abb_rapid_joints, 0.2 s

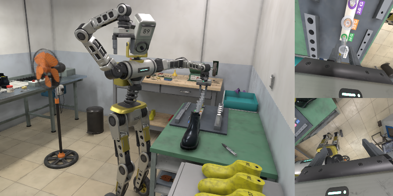R joints 16 143 19 96 -29 111 -160, 251 -316 516, 0 0 -100, 0 -100 0, 110. L joints 108 90 -107 109 -90 90 -49, 350 442 162, 0 0 -100, -93 -37 0, 30. Torso joints 474. Base. Camera 1168 -1156 624, -63 72 -28, 74 67 4
T_ROB_R: MoveAbsJ [16.1,143.1,18.5,96.2,-29.5,111.1,-160.1], vmax, fine, tool0;
T_ROB_R: g_MoveTo 110.0;
T_ROB_L: MoveAbsJ [107.5,89.9,-106.9,109.3,-89.8,90.4,-49.0], vmax, fine, tool0;
T_ROB_L: g_MoveTo 29.7;
Set_torso [473.8];
Set_base [0.0,0.0,0.0];

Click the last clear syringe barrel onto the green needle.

T_ROB_R: MoveAbsJ [15.9,143.2,18.6,96.1,-29.4,111.1,-160.1], vmax, fine, tool0;
T_ROB_L: MoveAbsJ [106.8,88.4,-107.5,107.1,-88.9,90.0,-49.8], vmax, fine, tool0;
T_ROB_L: g_MoveTo 20.6;
